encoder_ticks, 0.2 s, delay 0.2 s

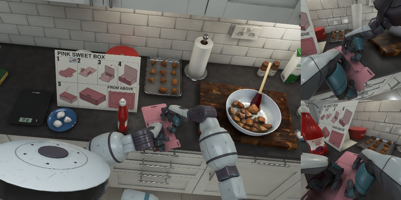R joints 51 48 -33 97 86 -66 -3, 675 -217 916, -28 37 -88, 81 58 -1, 25, tips 24 27 134, 25 90 135, 8 54 93. L joints 52 8 -60 112 5 -92 85, 578 -222 913, 3 -42 -91, -98 -20 6, 25, tips 24 -26 134, 25 -89 135, 8 -54 93. Torso joints 507. Camera -104 -209 2121, 60 7 -79, 20 -98 7
2629,2597,1674,3150,3027,1296,2017,25,24,27,134,25,90,135,8,54,93,2641,2135,1368,3328,2103,997,3019,25,24,-26,134,25,-89,135,8,-54,93,507

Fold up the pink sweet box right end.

2669,2604,1665,3142,3037,1255,1909,27,24,26,134,24,90,135,9,54,93,2638,2134,1369,3321,2108,999,3020,27,24,-26,134,23,-92,138,8,-54,93,507
